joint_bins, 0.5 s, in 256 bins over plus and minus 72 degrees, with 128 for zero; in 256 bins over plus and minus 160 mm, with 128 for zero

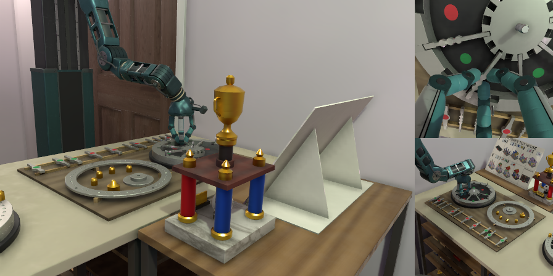R joints 1 19 68 43 -75 104, 512 71 55, 1 7 -100, -37 -93 -6, 9, tips 0 -14 153, 11 6 153, -11 6 152. Torso joints 786. Base. Camera 1260 -828 353, -56 79 -24, 81 59 5

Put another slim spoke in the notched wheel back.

128 129 124 129 131 125 0 128 128 128 128 128 128 128 128 128 128 128 128 128
